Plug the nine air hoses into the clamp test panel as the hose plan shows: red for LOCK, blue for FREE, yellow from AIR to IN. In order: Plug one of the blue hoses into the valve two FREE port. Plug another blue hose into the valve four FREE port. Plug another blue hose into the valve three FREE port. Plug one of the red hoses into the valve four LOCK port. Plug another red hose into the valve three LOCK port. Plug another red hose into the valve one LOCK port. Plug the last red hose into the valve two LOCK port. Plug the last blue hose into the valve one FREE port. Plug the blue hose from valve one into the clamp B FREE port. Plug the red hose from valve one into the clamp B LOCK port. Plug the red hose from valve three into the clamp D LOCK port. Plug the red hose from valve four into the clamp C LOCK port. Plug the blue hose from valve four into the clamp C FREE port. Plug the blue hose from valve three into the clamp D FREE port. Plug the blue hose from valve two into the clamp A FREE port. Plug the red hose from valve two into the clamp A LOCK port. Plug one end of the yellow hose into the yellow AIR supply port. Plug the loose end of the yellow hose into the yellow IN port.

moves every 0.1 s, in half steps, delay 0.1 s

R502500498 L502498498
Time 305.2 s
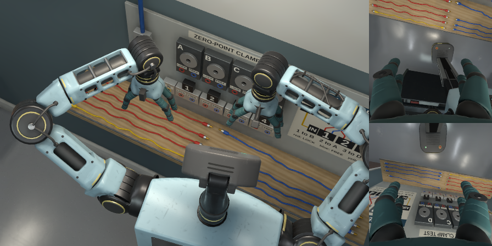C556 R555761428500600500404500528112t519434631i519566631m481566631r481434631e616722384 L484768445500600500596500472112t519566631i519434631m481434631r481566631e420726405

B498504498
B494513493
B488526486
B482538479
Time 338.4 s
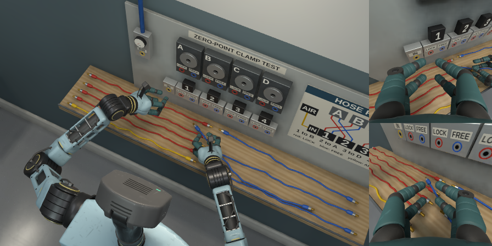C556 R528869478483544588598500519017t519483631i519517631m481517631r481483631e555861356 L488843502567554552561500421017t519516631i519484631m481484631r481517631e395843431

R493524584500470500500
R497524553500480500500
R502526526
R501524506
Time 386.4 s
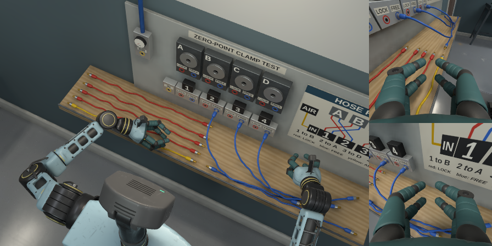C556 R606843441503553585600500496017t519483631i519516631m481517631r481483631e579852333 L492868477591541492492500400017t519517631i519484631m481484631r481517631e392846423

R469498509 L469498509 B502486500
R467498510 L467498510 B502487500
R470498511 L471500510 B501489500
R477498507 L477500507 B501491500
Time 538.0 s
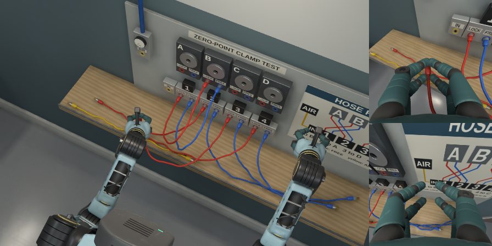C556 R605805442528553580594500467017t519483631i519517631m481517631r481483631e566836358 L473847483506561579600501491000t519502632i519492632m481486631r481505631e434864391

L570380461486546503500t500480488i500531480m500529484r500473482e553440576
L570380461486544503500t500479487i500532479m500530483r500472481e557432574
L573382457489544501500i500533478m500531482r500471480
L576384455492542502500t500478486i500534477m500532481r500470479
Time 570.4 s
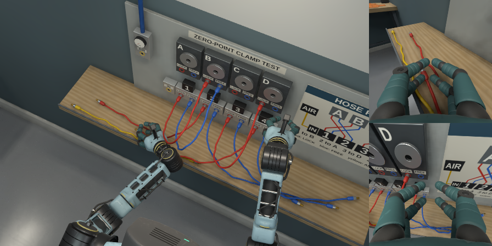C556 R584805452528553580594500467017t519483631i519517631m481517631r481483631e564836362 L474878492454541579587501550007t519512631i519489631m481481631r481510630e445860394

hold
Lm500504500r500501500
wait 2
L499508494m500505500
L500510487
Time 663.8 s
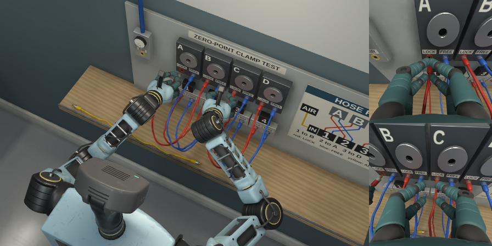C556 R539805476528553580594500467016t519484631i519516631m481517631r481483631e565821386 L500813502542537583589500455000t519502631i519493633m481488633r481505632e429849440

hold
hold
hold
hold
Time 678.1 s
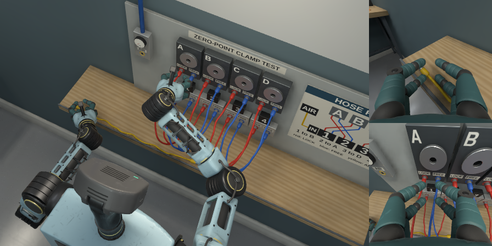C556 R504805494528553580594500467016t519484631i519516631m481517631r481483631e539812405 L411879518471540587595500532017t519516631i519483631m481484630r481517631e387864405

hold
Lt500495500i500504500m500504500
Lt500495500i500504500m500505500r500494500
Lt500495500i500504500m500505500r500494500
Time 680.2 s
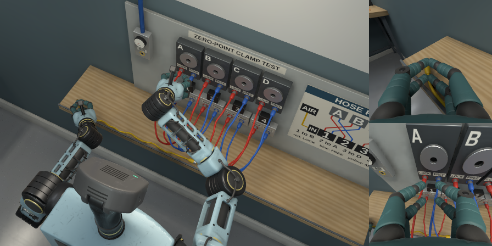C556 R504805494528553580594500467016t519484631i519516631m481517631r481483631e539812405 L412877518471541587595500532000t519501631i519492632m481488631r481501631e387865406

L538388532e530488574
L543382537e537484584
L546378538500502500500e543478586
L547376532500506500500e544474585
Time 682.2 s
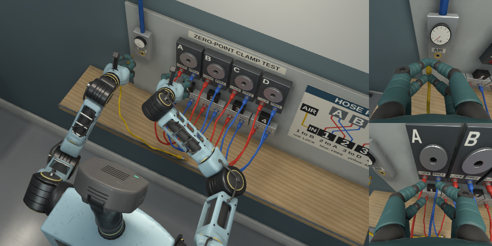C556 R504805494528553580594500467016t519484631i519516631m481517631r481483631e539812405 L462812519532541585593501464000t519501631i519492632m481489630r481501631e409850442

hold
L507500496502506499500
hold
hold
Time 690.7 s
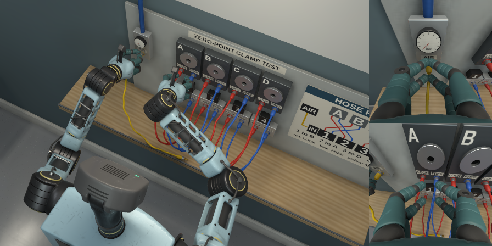C556 R506805492528554580594500467016t519484631i519516631m481517631r481483631e541813405 L468813525545542579587500450000t519501630i519492632m481489631r481501631e409847444

R587498419487498504500e574516461 L503496496t500515500i500491499m500495500r500516500
R598498409485498505500e581518451 Lm500493501r500516501
R601498407483500506500e578518446 L502492495t500507501
R601500407482500504500e575518440 L499488494m500497501r500504501
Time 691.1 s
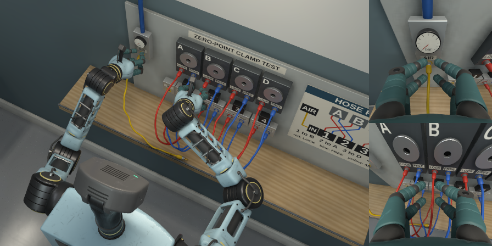C556 R520805480525560576595501468016t519484631i519516631m481517631r481483631e552816399 L468812525545542579587500450014t519515630i519485631m481485631r481516631e410847445

R599500411482500504500 L496480488500502500500
R592500416484500504500 L492474479500504500500r500498500
R575498431487500504500 L483478457500510500500m500501500
R555498448490500503500e541496457 L476488434500516500500
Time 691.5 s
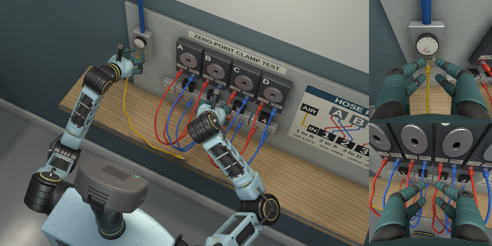C556 R535805466523567571595500469016t519484631i519516631m481517631r481483631e563819389 L468809523546542578586500449017t519517631i519484631m481483631r481517631e410846445

R531498469 L473512413500526500500
L474534399500534500500
L485562398502540499500
L496580402501544497500
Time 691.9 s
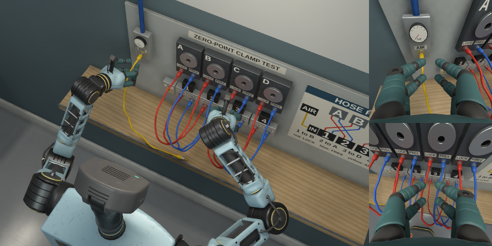C556 R541805461522569569595500469016t519484631i519516631m481517631r481483631e569819383 L464812509557541571578500438017t519517631i519483631m481484631r481517631e404851440

R499500498 L507594407503548496500
L513602409503550496500
L516606411503550496500
L520608414503550496500
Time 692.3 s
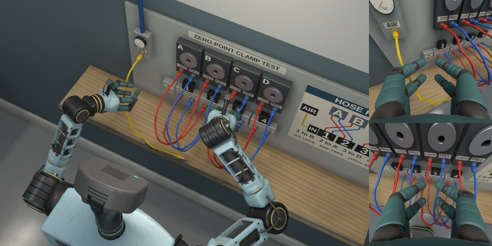C556 R541806461522569569595500469016t519484631i519516631m481517631r481483631e569818383 L465827494574539555559500419017t519517631i519483631m481484631r481517631e396861424

L528608421501548497500
L533610428500548500500
L540612431499548503500
L543612434498546505500
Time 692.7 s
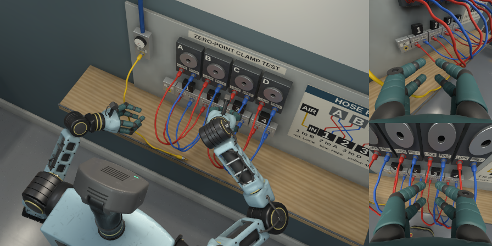C556 R541805461522569569595500469016t519484631i519516631m481517631r481483631e569818383 L470844481586538533536501407017t519517631i519483631m481484631r481517631e391865408

L543610438498544505500
L540602442498542505500
L532582453498534505500
L522558464499524503500
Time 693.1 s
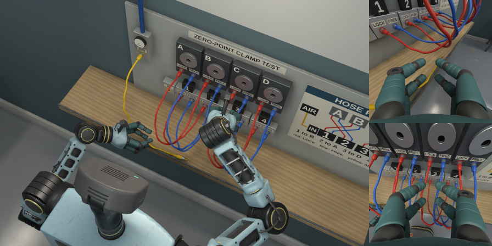C556 R541806461522569569595500469016t519484631i519516631m481517631r481483631e569818383 L478862471591540511512500401017t519517631i519483631m481484631r481517631e389865404

L512534479499514503500
L505516488
hold
hold
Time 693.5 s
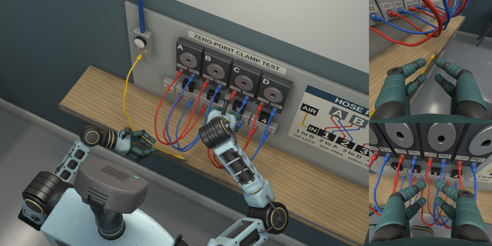C556 R541806461522569569595500469016t519484631i519516631m481517631r481483631e569818383 L480868467591542503504500400017t519517631i519483631m481484631r481517631e389865404

hold
hold
hold
L497498499
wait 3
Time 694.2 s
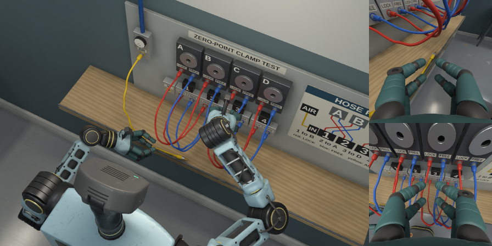C556 R541806461522569569595500469016t519484631i519516631m481517631r481483631e569818383 L480868467591542503503500400017t519517631i519483631m481484631r481517631e389865404

L521504498t500502500i500498500m500497500r500502500
L544512498
L575520498i500498500r500502500
L593524498m500499500
L606528497501500497500
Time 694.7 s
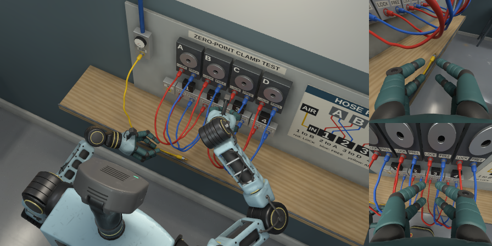C556 R541805461522569569595500469016t519484631i519516631m481517631r481483631e569818383 L485870468591542503503500400021t519518631i519482631m481481631r481518631e392866405

L605528495
L582530495
L555526497
L530522505
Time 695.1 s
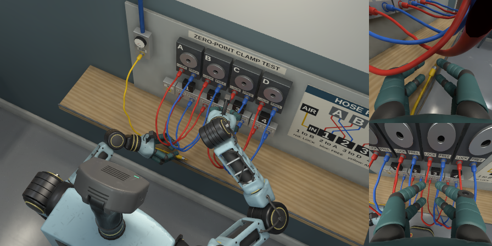C556 R541806461522569569595500469016t519484631i519516631m481517631r481483631e569818383 L502874467591541503503500400021t519519631i519481631m481481631r481519631e403868409

L515514513
L510508520
L507506523
L503504523
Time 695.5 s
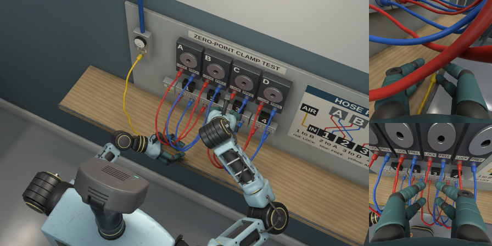C556 R541805461522569569595500469016t519484631i519516631m481517631r481483631e569818383 L506878469591541503503500400021t519519631i519481631m481481631r481519631e406868410

L497506521
L488506517
L481506512
L481506507
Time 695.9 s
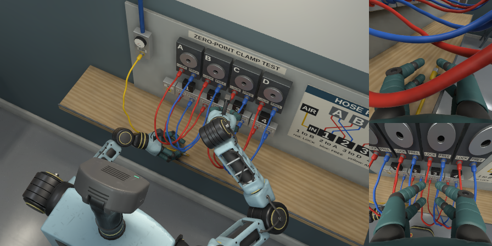C556 R541806461522569569595500469016t519484631i519516631m481517631r481483631e569818383 L506879473591541503503500400021t519519631i519481631m481481631r481519631e408867413

L488506504
hold
L497504499
hold
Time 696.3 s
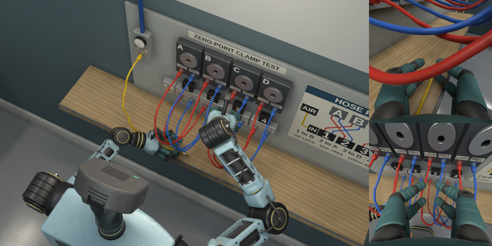C556 R541805461522569569595500469016t519484631i519516631m481517631r481483631e569818383 L504879474591540503503500400021t519519631i519481631m481481631r481519631e406867413

Lt500495500i500505500m500505500r500495500
hold
Li500505500m500505500
Lt500495500i500505500m500506500r500493499
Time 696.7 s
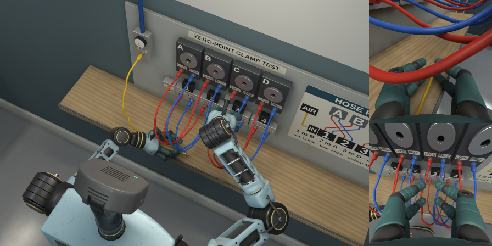C556 R541805461522569569595500469016t519484631i519516631m481517631r481483631e569818383 L504879474591540503503500400014t519515631i519485631m481484631r481518632e406867413

Lt500495500i500505500m500505500r500493499
Lt500495500i500505500m500505500r500493499
Lt500495500i500505500m500506500r500493499
Lt500495500i500505500m500506500r500492499
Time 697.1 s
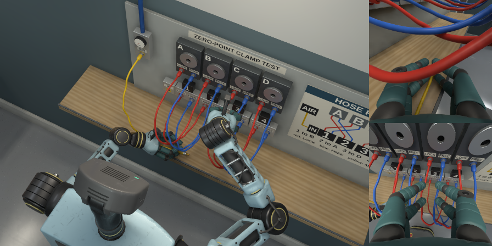C556 R541805461522569569595500469016t519484631i519516631m481517631r481483631e569818383 L504879474591540503503500400003t519509631i519490631m481490631r481517632e406867413

Lt500496500i500505500m500505500
Lt500495500i500505500m500506500r500492499
Lt500494500i500506500m500506500r500491499
Li500507499
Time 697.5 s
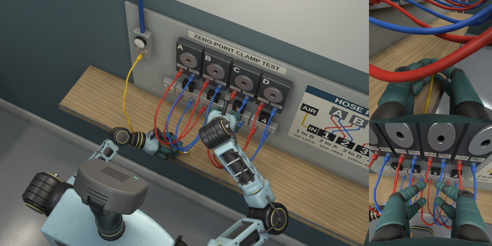C556 R541805461522569569595500469016t519484631i519516631m481517631r481483631e569818383 L504879474591540503503500400000t519506632i519493632m481495632r481516633e406867413

Lm500505499r500489498
Lr500488498
Lr500487497
Lt500491496i500513494m500511495r500486494
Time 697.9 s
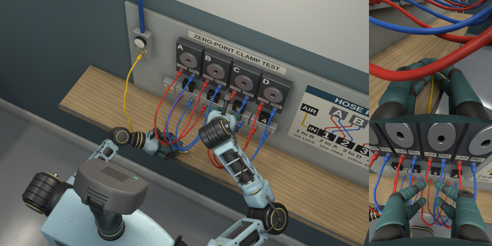C556 R541805461522569569595500469016t519484631i519516631m481517631r481483631e569818383 L504879474591540503503500400000t519505633i519493634m481495633r481515634e406867413

Lt500481489i500528484m500526484r500470484
Lt500471480i500541468m500540468r500456469
Lt500466473i500548454m500546455r500449456
hold
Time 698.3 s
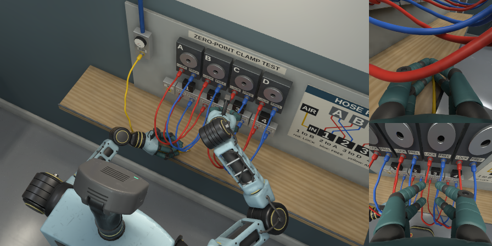C556 R541805461522569569595500469016t519484631i519516631m481517631r481483631e569819383 L504879474591540503503500400000t519502632i519493633m481497632r481515634e406867413

hold
Lt500468475r500449456
hold
L500504500
L500500500
L496494497
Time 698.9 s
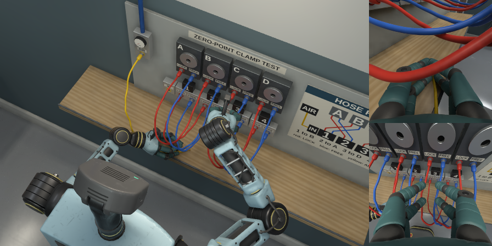C556 R541805461522569569595500469016t519484631i519516631m481517631r481483631e569818383 L504879474591540503503500400000t519502631i519493633m481497632r481514634e406867413

L487484495
L470476493e484502490
L447470493
L428472495
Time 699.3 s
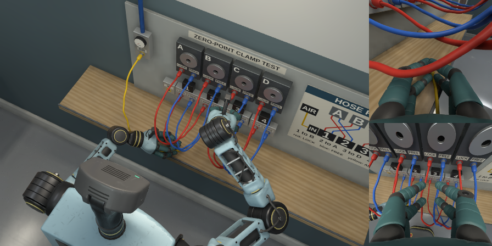C556 R541806461522569569595500469016t519484631i519516631m481517631r481483631e569818383 L501877473591541503503500400000t519502631i519493633m481497632r481514634e405867412

L416474497
L414476502500496500500
L423478507500488500500
L437478513500478500500
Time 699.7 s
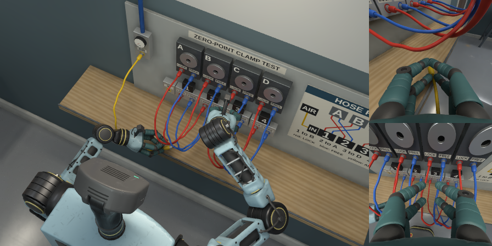C556 R541805461522569569595500469016t519484631i519516631m481517631r481483631e569819383 L488873474591541505505500400000t519502631i519493633m481497632r481514634e397867409

L459480520498468501500
L474478529499458503500
L486474536499452503500
L493468539501450502500
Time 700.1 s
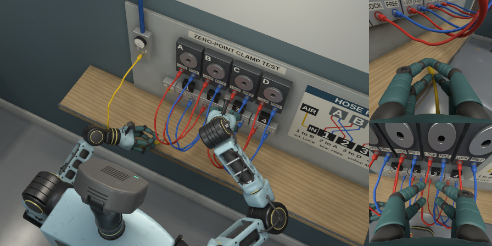C556 R541805461522569569595500469016t519484631i519516631m481517631r481483631e569819383 L481870478588542521523500403000t519502631i519493633m481497632r481514634e393866404

L498460546502450499500
L503456550502450499500
L506452553502448499500
L511448553502448499500
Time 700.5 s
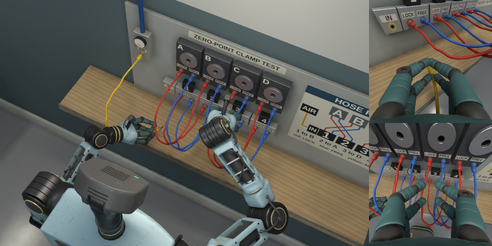C556 R541805461522569569595500469016t519484631i519516631m481517631r481483631e569818383 L481864486579542544549500413000t519502631i519493633m481497632r481514634e398868401

L519440551502448499500
L525436550502448499500
L528432553502450499500
L528440553502454499500
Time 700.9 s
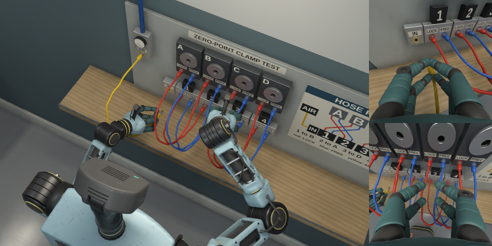C556 R541806461522569569595500469016t519484631i519516631m481517631r481483631e569818383 L483855495564542565571500430000t519502631i519493633m481497632r481514634e412870402

L524460553502460499500
L518484549502468499500
L509502540502478499500
L503508530
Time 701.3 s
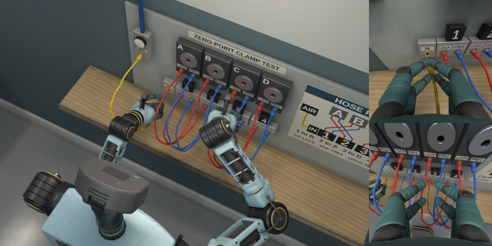C556 R541806461522569569595500469016t519484631i519516631m481517631r481483631e569818383 L486849505548541577585500447000t519502631i519493633m481497632r481514634e427867405

L499508516
hold
hold
hold
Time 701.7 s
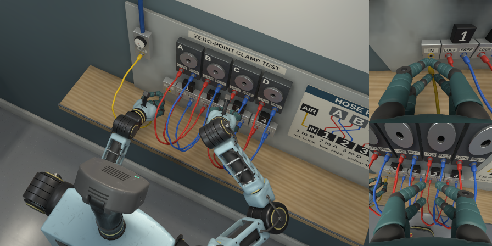C556 R541806461522569569595500469016t519484631i519516631m481517631r481483631e569818383 L487850508546541579586500450000t519502631i519493633m481497632r481514634e430866406

hold
hold
hold
hold
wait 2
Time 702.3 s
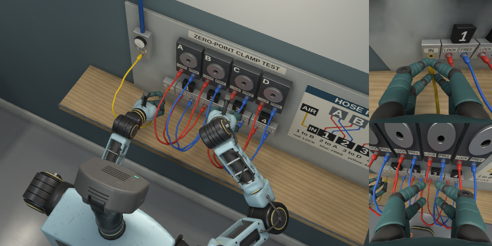C556 R541806461522569569595500469016t519484631i519516631m481517631r481483631e569819383 L487850508546541579586500450000t519502631i519493633m481497632r481514634e430866406

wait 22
L501498502504508498500
L502498508505516497500
L502498513509522496500
L502498513508524494500
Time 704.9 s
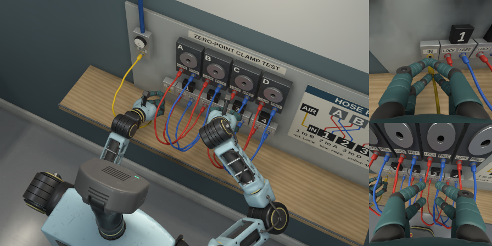C556 R541806461522569569595500469016t519484631i519516631m481517631r481483631e569819383 L487850508550539577584500446000t519502631i519493633m481497632r481514634e428867407

L500498509506518495500
hold
hold
L499498498500502500500
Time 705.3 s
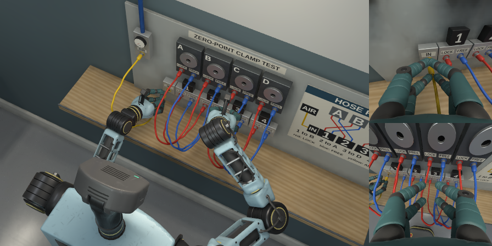C556 R541806461522569569595500469016t519484631i519516631m481517631r481483631e569819383 L488850510558535574578500438000t519502631i519493633m481497632r481514634e423867410

hold
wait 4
L499500498
L499502498500502500500
L501502502
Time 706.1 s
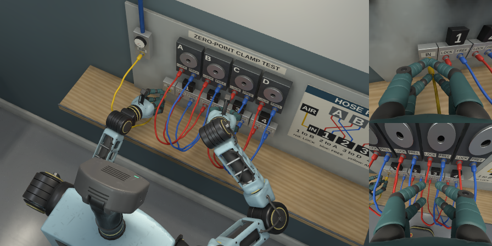C556 R541806461522569569595500469016t519484631i519516631m481517631r481483631e569819383 L488850510558535573578500438000t519502631i519493633m481497632r481514634e423867411

L503500505
L504498509502502499500
L505498511
L505498511
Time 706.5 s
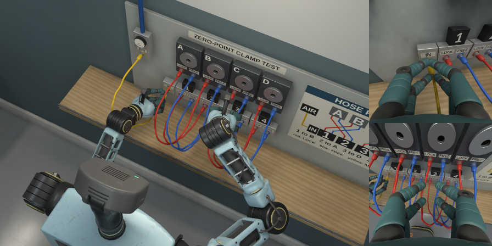C556 R541806461522569569595500469016t519484631i519516631m481517631r481483631e569819383 L488850511559535573577500437000t519502631i519493633m481497632r481514634e423867412

L504498509
L503498505
hold
hold
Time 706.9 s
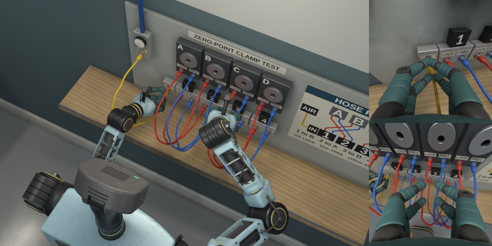C556 R541805461522569569595500469016t519484631i519516631m481517631r481483631e569819383 L489850512560535572577501436000t519502631i519493633m481497632r481514634e423866413

hold
hold
L504500509
L508500516
L512500523i500548455m500544457
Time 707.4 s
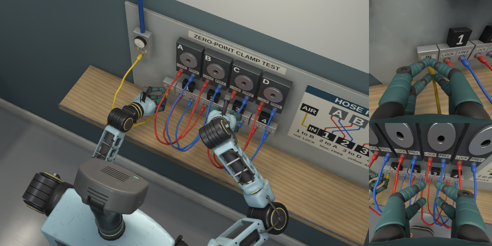C556 R541805461522569569595500469016t519484631i519516631m481517631r481483631e569819383 L489850513560535572577501436000t519502631i519493633m481497632r481514634e423866414

L511500526t500471479i500545461m500541463r500453463
L511502526t500475483i500541468m500538469r500456469
L511502526t500478486i500537474m500533475r500461475
L512502525t500481490i500532480m500529481r500466481
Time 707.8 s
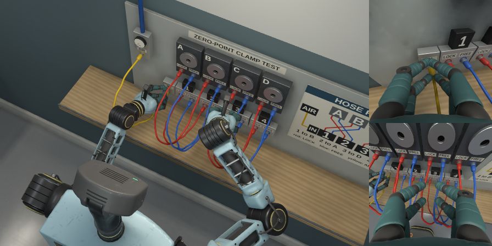C556 R541805460522569569595500469016t519484631i519516631m481517631r481483631e569819383 L490850515560535572577500436000t519502631i519493633m481497632r481515634e424865416

L508502516t500485492i500527485m500523486r500471486
L504502504t500489495i500521490m500517491r500477490
L500500496t500492497i500515494m500511495r500483494
L496500488i500515493
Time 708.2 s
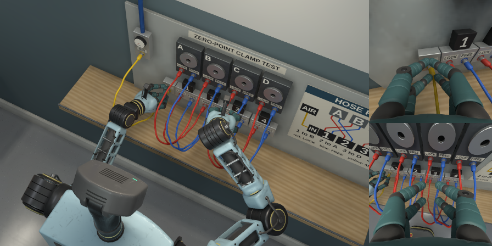C556 R541805460522569569595500469016t519484631i519516631m481517631r481483631e569819383 L490850516560536572577500436000t519503632i519493634m481497632r481515633e425865417

L494498483
Lt500491496
hold
L496498491t500490495i500517492m500514493r500482493
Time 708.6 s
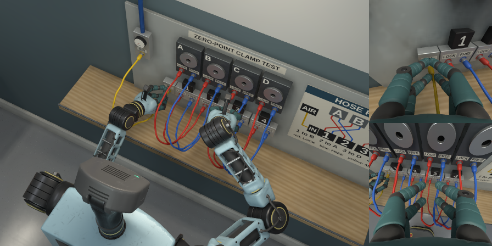C556 R541806461522569569595500469016t519484631i519516631m481517631r481483631e569819383 L490850514560535572577501436000t519503632i519492634m481496633r481515634e424866415

L496498493500500500500t500489495i500518491m500515492r500480492
L496498493t500489494i500519490m500516491r500479491
Lt500488494i500521489m500518491r500478490
Lt500487493i500522488m500519489r500477489
Lt500486493i500523488m500520489r500476489
Li500524487m500522488r500474488
Lt500485492i500526486m500523487r500473487
